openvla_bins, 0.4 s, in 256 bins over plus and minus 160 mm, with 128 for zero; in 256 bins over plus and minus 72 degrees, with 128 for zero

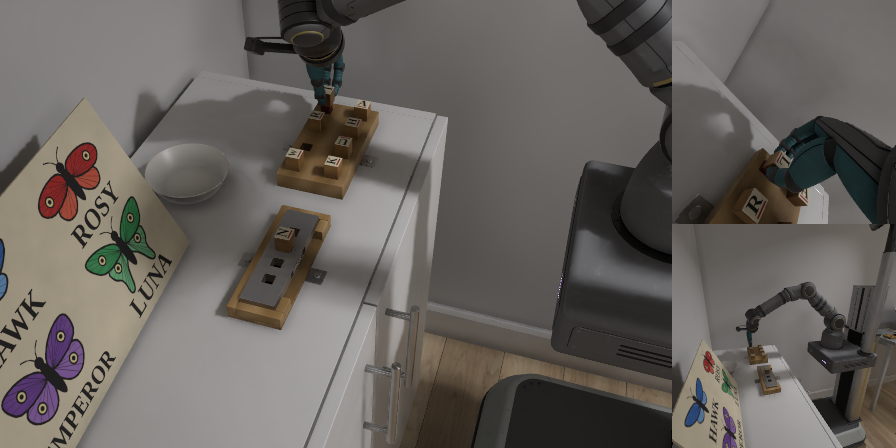R -16 -194 1167, 1 72 69, 31 -66 68, 15, tips 13 26 104, 18 53 105, 3 54 105. Base. Camera 728, -1 -72 -70

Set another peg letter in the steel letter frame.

124 121 93 128 111 112 1 128 129 128 128 127 128 128 128 128 128 128 128
